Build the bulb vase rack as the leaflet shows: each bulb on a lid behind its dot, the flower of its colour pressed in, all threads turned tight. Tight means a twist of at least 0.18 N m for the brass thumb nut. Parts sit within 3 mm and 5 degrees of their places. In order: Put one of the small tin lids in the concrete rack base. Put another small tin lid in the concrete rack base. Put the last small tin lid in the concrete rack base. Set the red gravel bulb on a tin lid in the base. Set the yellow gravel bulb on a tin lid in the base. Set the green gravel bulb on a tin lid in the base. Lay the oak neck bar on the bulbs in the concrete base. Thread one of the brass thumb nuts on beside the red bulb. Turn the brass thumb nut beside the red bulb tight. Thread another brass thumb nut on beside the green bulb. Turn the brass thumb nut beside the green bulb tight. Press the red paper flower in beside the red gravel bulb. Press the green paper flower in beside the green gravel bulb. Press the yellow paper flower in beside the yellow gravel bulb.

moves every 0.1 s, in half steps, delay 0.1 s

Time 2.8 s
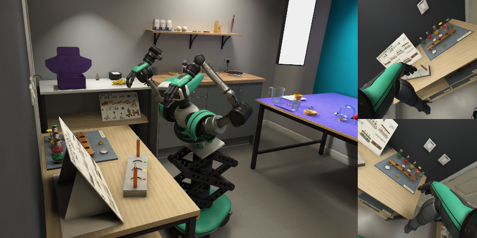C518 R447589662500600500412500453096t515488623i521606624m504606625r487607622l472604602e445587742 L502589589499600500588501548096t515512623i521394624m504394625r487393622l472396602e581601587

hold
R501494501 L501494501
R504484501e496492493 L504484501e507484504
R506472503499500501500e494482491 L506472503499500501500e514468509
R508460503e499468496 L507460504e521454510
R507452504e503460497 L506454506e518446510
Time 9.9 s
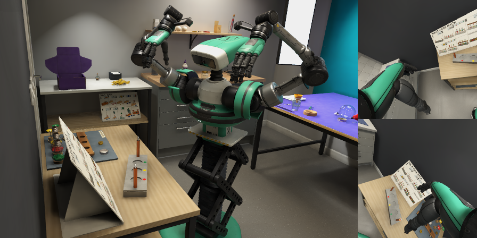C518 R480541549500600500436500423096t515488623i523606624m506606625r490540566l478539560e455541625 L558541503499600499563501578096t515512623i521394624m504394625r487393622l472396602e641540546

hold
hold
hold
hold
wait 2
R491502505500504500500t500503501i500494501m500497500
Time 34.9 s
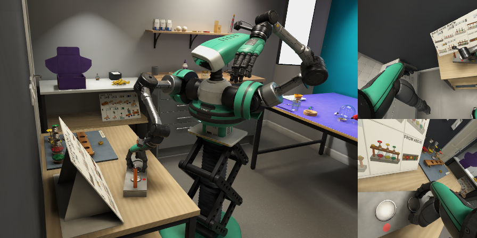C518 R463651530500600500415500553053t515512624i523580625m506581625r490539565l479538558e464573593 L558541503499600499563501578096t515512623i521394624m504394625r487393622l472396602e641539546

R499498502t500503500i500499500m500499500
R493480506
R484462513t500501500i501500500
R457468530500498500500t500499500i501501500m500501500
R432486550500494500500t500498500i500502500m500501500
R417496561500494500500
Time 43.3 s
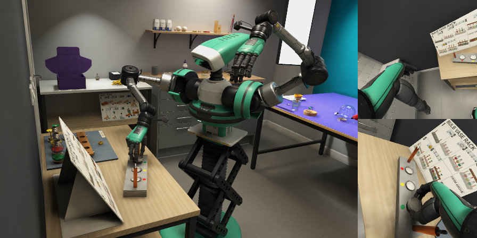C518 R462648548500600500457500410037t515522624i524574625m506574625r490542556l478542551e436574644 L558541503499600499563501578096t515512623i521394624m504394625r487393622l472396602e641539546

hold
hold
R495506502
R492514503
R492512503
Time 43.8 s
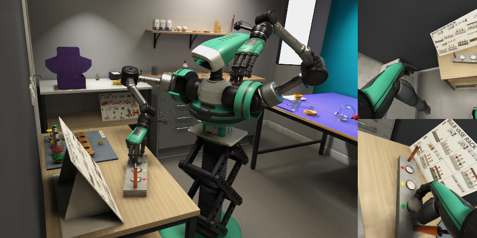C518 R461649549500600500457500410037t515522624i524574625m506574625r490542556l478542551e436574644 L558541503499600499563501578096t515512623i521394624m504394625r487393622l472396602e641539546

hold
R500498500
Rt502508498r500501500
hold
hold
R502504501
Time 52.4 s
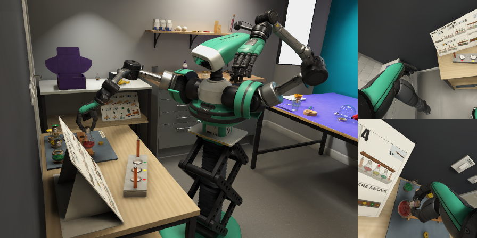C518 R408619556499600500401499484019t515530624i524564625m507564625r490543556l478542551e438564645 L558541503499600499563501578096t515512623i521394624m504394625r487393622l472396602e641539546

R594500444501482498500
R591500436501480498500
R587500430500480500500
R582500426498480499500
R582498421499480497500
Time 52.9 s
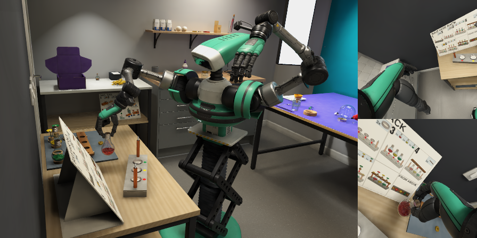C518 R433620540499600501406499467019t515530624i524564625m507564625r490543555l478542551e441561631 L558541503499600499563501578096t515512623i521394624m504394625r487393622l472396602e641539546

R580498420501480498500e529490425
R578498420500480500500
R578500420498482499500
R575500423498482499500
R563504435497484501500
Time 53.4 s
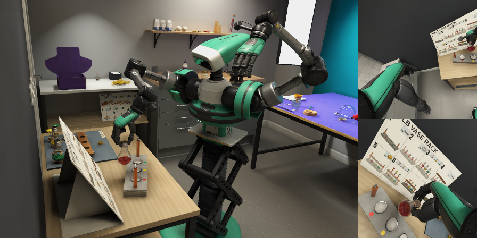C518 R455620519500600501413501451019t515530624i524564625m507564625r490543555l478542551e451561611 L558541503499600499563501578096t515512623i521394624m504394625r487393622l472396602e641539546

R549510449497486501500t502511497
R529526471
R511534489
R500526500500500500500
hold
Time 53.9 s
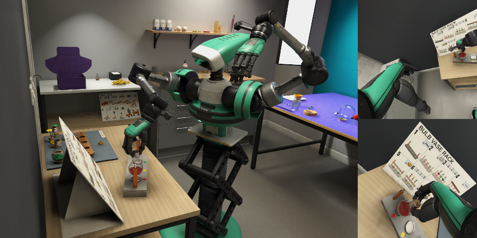C518 R464625510500600500417500444019t516530624i524564625m507563625r490543555l478542551e455564604 L558541503499600499563501578096t515512623i521394624m504394625r487393622l472396602e641539546

hold
hold
R503506503497500501500
R502514505495500502500
R502518505
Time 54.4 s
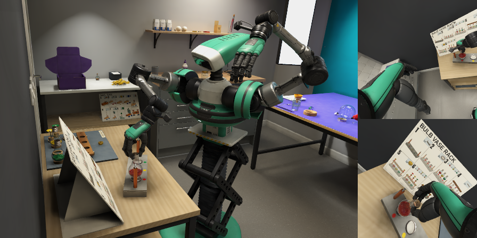C518 R464627511499600499417499444019t516530624i524564625m507563625r490543555l478542551e454564605 L558541503499600499563501578096t515512623i521394624m504394625r487393622l472396602e641539546

R501514503
hold
hold
hold
R500500500t501507499i499496499m499497499
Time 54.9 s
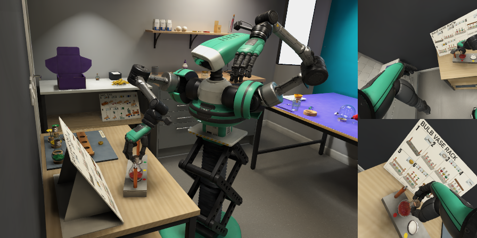C518 R464629511499600498417498444019t516530624i524564625m507563625r490543555l478542551e454565605 L558541503499600499563501578096t515512623i521394624m504394625r487393622l472396602e641539546

Rt500502500i500499500m500499500
Rt500499500i500501500m500501500
Rt500499500i500502500m501502500
Rt500498500i500502500m500502500
Rt500498500i500503500m500503500
Rt500495500i500505500m500506500r500499502l500499501
Rr500496504l501497503
Rt499497500r500499505l501498505
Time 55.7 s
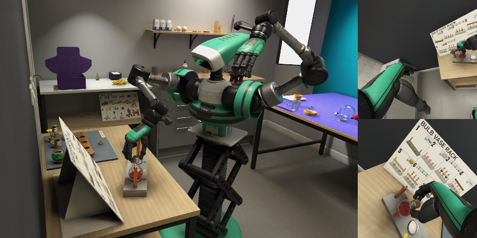C518 R464630511499600498417498444031t516524624i524570626m507570625r490542557l478540552e454565605 L558541503499600499563501578096t515512623i521394624m504394625r487393622l472396602e641539546

Ri499501500r500499503
Rr500500506l500500502
Rt500499500m499500500l500500502
hold
Rr500500502l501500502
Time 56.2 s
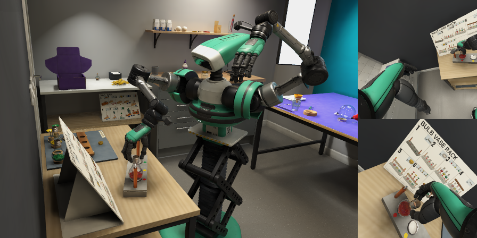C518 R464630511499600498417498444034t515522624i523571626m506571626r490540565l478539558e454565605 L558541503499600499563501578096t515512623i521394624m504394625r487393622l472396602e641539546

hold
R496496505500502500500t500498500i500502500m500502500l500500502
R481484514500506500500
R463476528500510500500t500499500l500500501
R439482544500518500500
R423492557500524500500
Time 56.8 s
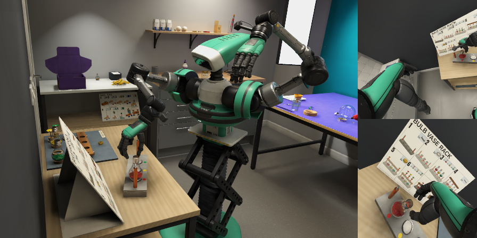C518 R457626516499600498413498451037t515521624i523573626m506573626r490540566l478539559e451563610 L558541503499600499563501578096t515512623i521394624m504394625r487393622l472396602e641539546

R413496564500526500500
R408496566500526500500
R408494566501526498500e476494557
R410494567503528499500
R410494567502528501500
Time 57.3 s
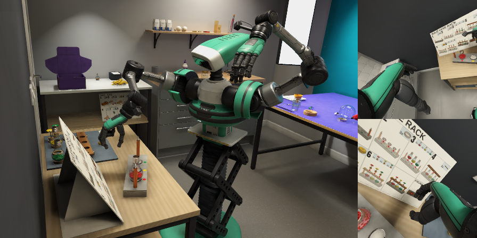C518 R432625533499600498404499473037t515521624i523573626m506573626r490540566l478539559e443563624 L558541503499600499563501578096t515512623i521394624m504394625r487393622l472396602e641539546

R408496566502528501500
R408496566500526500500
R408494566500526500500
R408494566502528501500
R410496567502528501500
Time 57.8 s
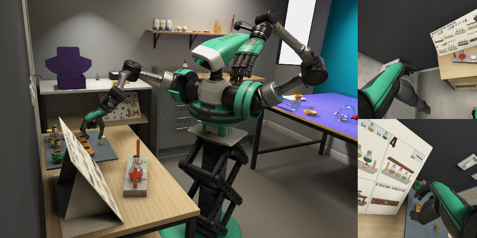C518 R407624550499600499400499498037t515521624i523573626m506573626r490540566l478539559e439565636 L558541503499600499563501578096t515512623i521394624m504394625r487393622l472396602e641539546

R410496567500528500500
R408496566500526500500e497502523
R408494566502526501500
R410494567502528501500
R410494567500528500500
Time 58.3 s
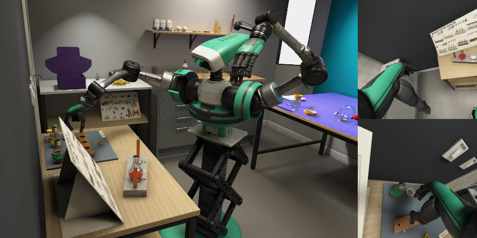C518 R382623567500600500403500523037t515521624i523573626m506573626r490540566l478539559e438567641 L558541503499600499563501578096t515512623i521394624m504394625r487393622l472396602e641539546

R410494567500526500500
R408494566502526501500
R411496563501526503500
R417496559501526503500
R429498551501522503500
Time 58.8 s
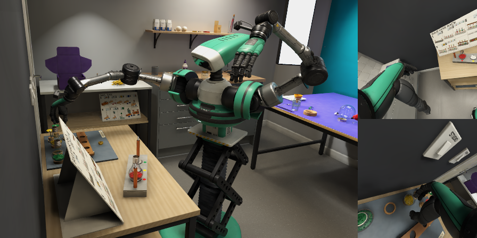C518 R357622584500600500411500546037t515521624i523573626m506573626r490540566l478539559e438571636 L558541503499600499563501578096t515512623i521394624m504394625r487393622l472396602e641539546

R451512534499514502500
R473524517499508502500
R489516506
hold
hold
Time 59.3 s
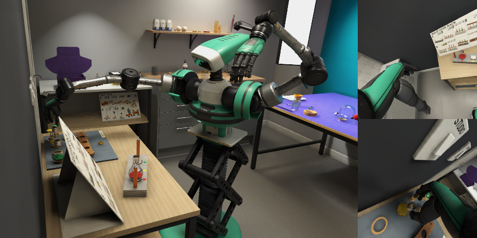C518 R350625589500600500415500553037t515521624i523573626m506573626r490540566l478539559e438575630 L558541503499600499563501578096t515512623i521394624m504394625r487393622l472396602e641539546

R501500498
hold
hold
hold
R501510509
R501520518
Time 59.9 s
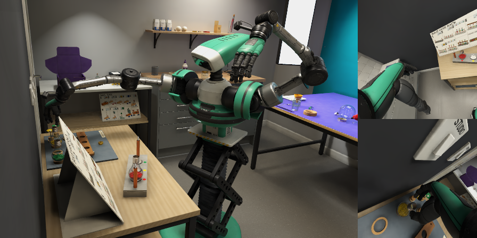C518 R350625588500600500415500553037t515521624i523573626m506573626r490540566l478539559e438575631 L558541503499600499563501578096t515512623i521394624m504394625r487393622l472396602e641539546

R500530515
R500534506
R501532503
R502524501
hold
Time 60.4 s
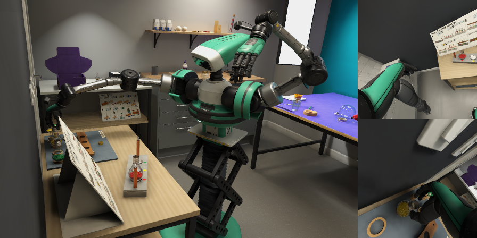C518 R350633591500600500415500553037t515521624i523573626m506573626r490540566l478539559e437578634 L558541503499600499563501578096t515512623i521394624m504394625r487393622l472396602e641539546

R500502500
hold
hold
Rt500503500i500496500m500497500
Rt500509500i500491500m500491500
Rt500502500i500498500m500499500
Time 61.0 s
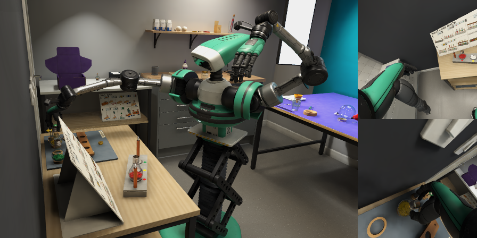C518 R350634591500600500415500553034t515522624i523571626m506572626r490540566l478539559e437578633 L558541503499600499563501578096t515512623i521394624m504394625r487393622l472396602e641539546

Rt500507499i500497499m500497499r500500499l500500499
Rt500503500i500495500m500495500r500499500l501500500
Rt500504500i500495500m500495500r500500501
Rt500500501i500495500m500495500
Rt500503499i500499499m500500499r500501500
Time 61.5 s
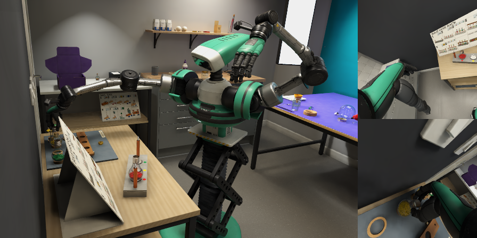C518 R350634591500600500415500553021t515528625i524565626m506565626r490540566l479539559e437578633 L558541503499600499563501578096t515512623i521394624m504394625r487393622l472396602e641539546

Rt501508498i500497499m500498499r500500498l500500499
Rt501513496i499496498m500497498r500500497l500500497
R500498500t501511497r500500497
R500486500t501511497i499493498m500495498r500500497l501500497
R503470499r500500497
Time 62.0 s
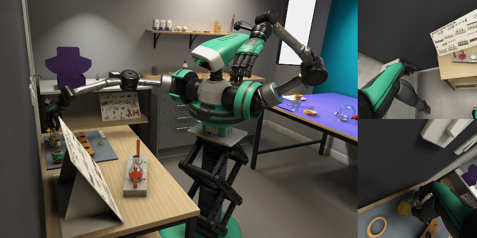C518 R350634591500600500415500553019t515530624i524565625m506564625r490540563l479539557e437578633 L558541503499600499563501578096t515512623i521394624m504394625r487393622l472396602e641539546

R508458497r500500497l501501498
R519458491r500500497l500500498
R543470474501502498500
R568486461r500501497l500500498
R585494451500502500500e501472520
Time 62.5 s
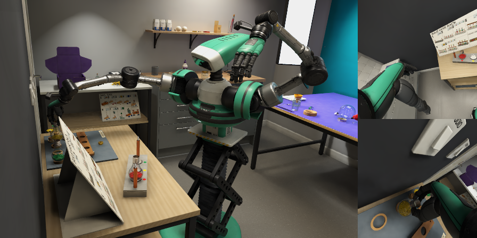C518 R357625587500600500415500553019t515530624i524564625m506564625r490540559l479539554e437572637 L558541503499600499563501578096t515512623i521394624m504394625r487393622l472396602e641539546

R594496446500502500500
R597496443501504498500r499501498l500501499
R599498443
R598498441499502497500
R597498443r500501499l500501499
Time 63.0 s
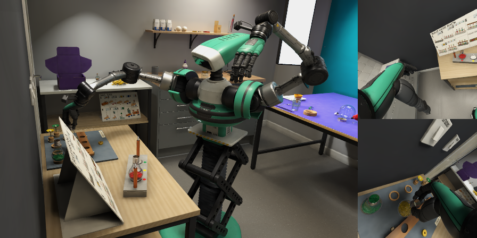C518 R382624574499600500417499555019t515530624i524564625m506564625r490542557l479541552e438567637 L558541503499600499563501578096t515512623i521394624m504394625r487393622l472396602e641539546

R597496443501504498500
R599496443
R599498443500504500500
R597498443
R597498443501502498500e521488444
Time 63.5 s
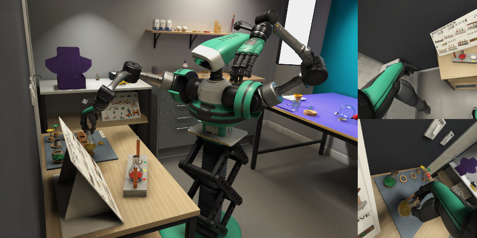C518 R408623559499600500418499557019t515530624i524564625m506564625r490542556l478541551e441565627 L558541503499600499563501578096t515512623i521394624m504394625r487393622l472396602e641539546

R597496443
R597496443501502498500e531484441
R597496443498504499500e537480435
R596496444e543478438
R594494445501502498500e551478434
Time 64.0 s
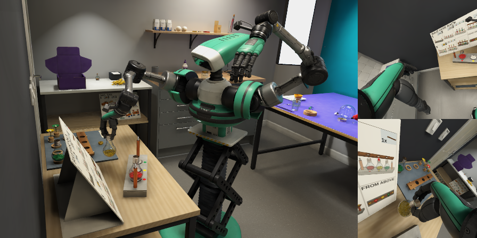C518 R435623545499600500420499559019t515530624i524564625m506564625r490542556l478541551e451560611 L558541503499600499563501578096t515512623i521394624m504394625r487393622l472396602e641539546

R592496445501502498500
R591496447
R583498452498502499500
R568500461
R543512474500502500500
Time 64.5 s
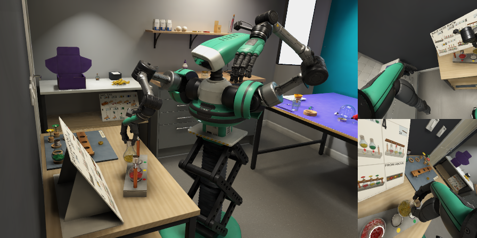C518 R459622532500600500421500561019t515530624i524564625m506564625r490542556l478541551e464561597 L558541503499600499563501578096t515512623i521394624m504394625r487393622l472396602e641539546

R520522489
R505518498
R500506500498500499500
hold
hold
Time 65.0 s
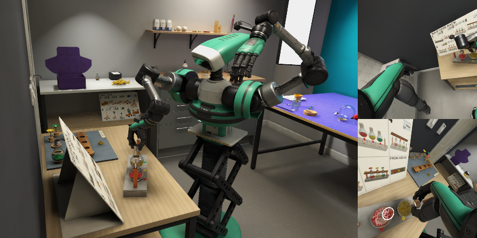C518 R463626529500600500421500561019t515530624i524564625m506564625r490542556l478541551e465563595 L558541503499600499563501578096t515512623i521394624m504394625r487393622l472396602e641539546

R502508501502500501500
R502516501501500503500
R500518500501500503500t502511497m500496499r500501500
R500514500
R502508501
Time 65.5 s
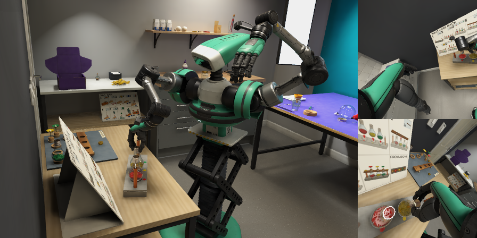C518 R463629529498600501421498561019t515530624i524564625m506564625r490543556l478541551e466564594 L558541503499600499563501578096t515512623i521394624m504394625r487393622l472396602e641539546

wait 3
Rt501508498i499495499m500497499
Rt500503500i500498500m500499500
Rt500499500i500501500m500501500
Rt500499500i500501500m500501500
Rt500498500i500502500m500502500
Rt500498500i500503500m500503500
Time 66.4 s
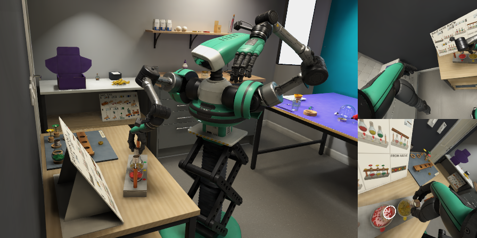C518 R463629530498600501421498561022t515528624i524566626m506565625r490543556l478541551e466564594 L558541503499600499563501578096t515512623i521394624m504394625r487393622l472396602e641539546

Rt500495500i500505500m500505500r500499501l500499501
Rm500505500r500500503l501497503
Rt500496500i499503500r500499504l501498505
Rr500497505
Rr500498506
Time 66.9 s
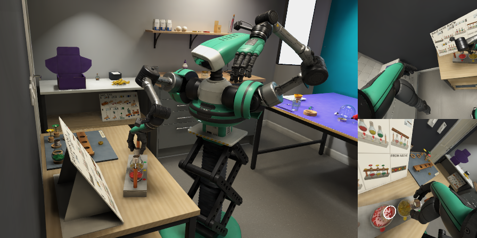C518 R463630530498600501421498561033t515523624i524571626m506571625r490541560l479539555e466564594 L558541503499600499563501578096t515512623i521394624m504394625r487393622l472396602e641539546

Rl500501503
Rr500501503
Rr500500502l500500502
Rl500500502
R499496502t500498500i500501500m500501500
R497472501l500500501
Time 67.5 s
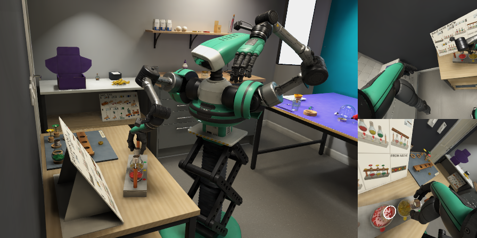C518 R463630530498600501421498561034t515522624i523571626m506571625r490540566l478539559e466564594 L558541503499600499563501578096t515512623i521394624m504394625r487393622l472396602e641539546

R494450504500498500500i500501500m500501500
R472454516500492500500
R446472532500484500500
R425488547500478500500
R412496552500476500500
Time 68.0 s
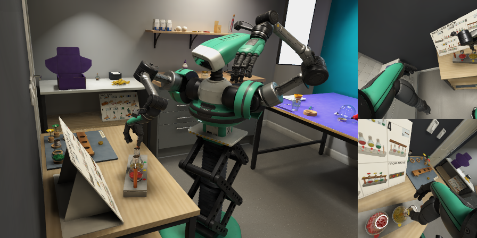C518 R455621534498600500416498555037t515521624i523572626m506572625r490540566l478539559e458558603 L559541503499600499563501578096t515512623i521394624m504394625r487393622l472396602e641539546

R408500555500476500500
R409500553500474500500e457486578
R409500549501474498500
R406500544501474498500
R404500534500474500500
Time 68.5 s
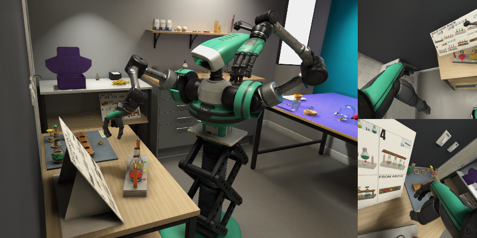C518 R430621547499600500406499534037t515521624i523572626m506573625r490540566l478539559e446556623 L558541503499600499563501578096t515512623i521394624m504394625r487393622l472396602e641539546

R402500527500476500500
R401500520500476500500
R400502513500474500500
R397502503499474502500
R396500496499474502500
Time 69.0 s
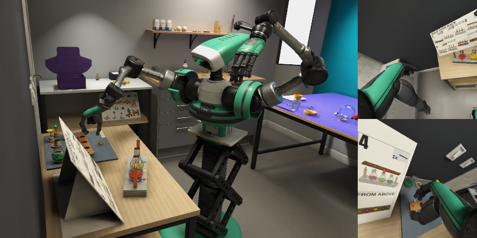C518 R403621551500600501401500510037t515521624i523573626m506573625r490540566l478539559e441561633 L558541503499600499563501578096t515512623i521394624m504394625r487393622l472396602e641539546

R395500493500476500500
R395500492500476500500
R402500490497476501500
R415502491497480501500
R442514494499486502500
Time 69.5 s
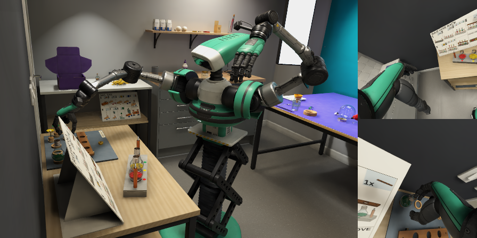C518 R376621549501600501401501488037t515521624i523573626m506573625r490540566l478539559e441568627 L558541503499600499563501578096t515512623i521394624m504394625r487393622l472396602e641539546

R467524495499492502500
R486520497
hold
hold
hold
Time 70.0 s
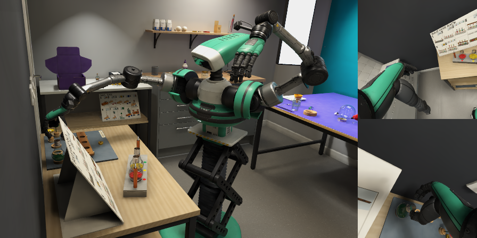C518 R370625548500600501402500482037t515521624i523573626m506573625r490540566l478539559e441571624 L558541503499600499563501578096t515512623i521394624m504394625r487393622l472396602e641539546

R501510507
R501522513
R502530512
R502532505
R501528503
